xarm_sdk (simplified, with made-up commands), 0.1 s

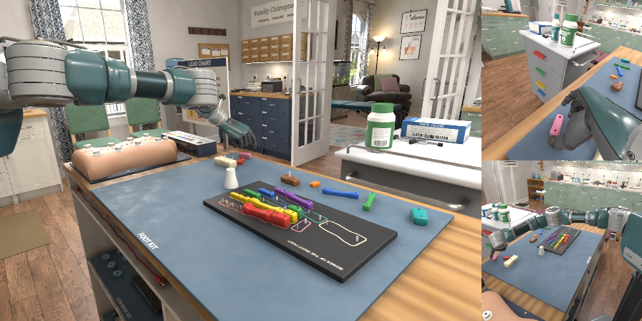R 667 -518 65, 42 -19 -89, -41 -91 0, 45, tips 15 6 125, 15 88 126, 6 43 74, -10 40 66, -21 39 60. Base. Camera -478 -523 362, 95 2 -30, 1 -100 -4
arm.set_servo_cartesian([666.6, -518.0, 65.5, 179.7, -27.6, -23.9])
arm.set_gripper_position(399)
arm.move_thumb(15.2, 5.6, 124.7)
arm.move_index(15.3, 87.8, 125.7)
arm.move_middle(6.4, 43.4, 74.0)
arm.move_ring(-9.7, 40.3, 66.0)
arm.move_little(-21.5, 38.8, 59.8)
base.move(0.0, 0.0, 0.0)

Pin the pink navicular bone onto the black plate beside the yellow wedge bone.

arm.set_servo_cartesian([666.0, -518.2, 52.4, 180.0, -28.0, -24.6])
arm.set_gripper_position(351)
arm.move_thumb(15.2, 9.5, 124.7)
arm.move_index(15.3, 84.8, 125.7)
arm.move_middle(6.5, 43.8, 73.6)
arm.move_little(-21.3, 38.8, 59.9)
